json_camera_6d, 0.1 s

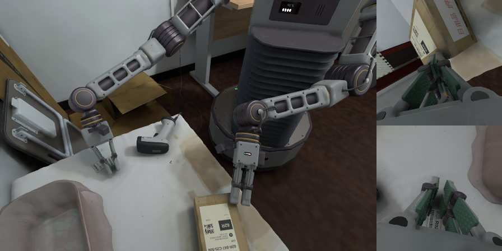R -252 135 665, 34 93 17, -85 38 -38, 13. L 139 194 536, -16 98 -14, 13 16 98, 0. Camera 606, 1 -69 -72
{"right": {"position": [-0.252, 0.135, 0.665], "rotation": [0.410, 0.011, -0.912, -0.845, 0.380, -0.375], "gripper": 0.013}, "left": {"position": [0.139, 0.194, 0.536], "rotation": [-0.979, -0.136, 0.153, 0.130, 0.164, 0.978], "gripper": 0.000}}

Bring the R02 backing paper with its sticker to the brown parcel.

{"right": {"position": [-0.253, 0.137, 0.667], "rotation": [0.410, 0.012, -0.912, -0.846, 0.379, -0.375], "gripper": 0.013}, "left": {"position": [0.139, 0.196, 0.538], "rotation": [-0.979, -0.134, 0.157, 0.135, 0.159, 0.978], "gripper": 0.000}}
